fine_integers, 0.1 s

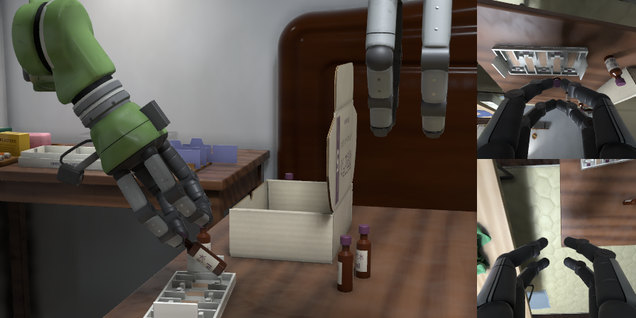R 632 -269 230, 0 0 -100, 0 100 0, 23, tips 18 -20 147, 18 19 146, -18 19 146, -18 -20 146. L 390 -74 84, 58 8 -81, -14 99 0, 7, tips 18 12 146, 18 -11 146, -18 -5 144, -18 5 144. Base. Camera 661 -846 286, -26 95 -16, 96 27 0
63230,-26874,23021,-4,-31400,-23,2336,1842,-2001,14660,1842,1935,14625,-1842,1935,14625,-1842,-1992,14623,39046,-7402,8356,-1725,25143,590,697,1843,1186,14595,1842,-1111,14594,-1842,-550,14380,-1842,546,14378,0,0,0

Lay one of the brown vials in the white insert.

63234,-26858,23025,-5,-31406,-14,2382,1842,-2020,14665,1842,1969,14635,-1842,1969,14635,-1842,-2026,14633,38819,-7461,6837,-1733,25094,556,0,1843,-155,14006,1842,754,13726,-1842,785,13730,-1842,-787,13729,-8,-19,1
